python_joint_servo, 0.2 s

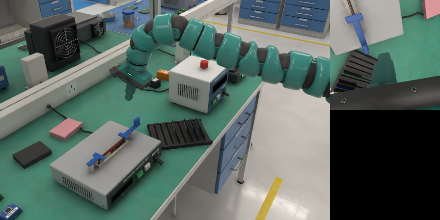R joints 53 33 -14 3 -2 -32 -71, 732 -602 226, 19 -20 -96, 68 -68 28, 0. Torso joints 702. Camera 826 358 797, -19 -82 -55, -98 22 1
arm.servo_j([0.931, 0.572, -0.242, 0.058, -0.029, -0.554, -1.235])
arm.gripper.move(0.000)
torso.move(0.702)

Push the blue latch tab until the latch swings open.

arm.servo_j([0.927, 0.577, -0.238, 0.054, -0.021, -0.555, -1.236])
torso.move(0.674)
